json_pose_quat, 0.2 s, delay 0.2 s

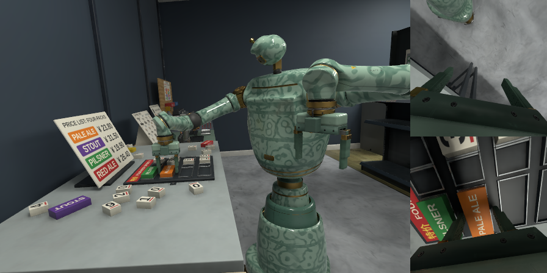R 595 -169 881, 0 1 -100, -83 56 0, 62. L 402 387 1002, 0 -1 -100, 0 100 -1, 110. Base. Camera 968 714 1188, -54 -83 -18, -83 55 -7
{"right": {"position": [0.595, -0.169, 0.881], "rotation": [0.004, -0.469, 0.883, 0.004], "gripper": 0.062}, "left": {"position": [0.402, 0.387, 1.002], "rotation": [0.002, 0.000, 1.000, -0.003], "gripper": 0.110}, "base": [0.000, 0.000, 0.000]}

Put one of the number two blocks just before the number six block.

{"right": {"position": [0.593, -0.171, 0.908], "rotation": [0.010, -0.469, 0.883, 0.007], "gripper": 0.068}, "left": {"position": [0.401, 0.387, 1.003]}}
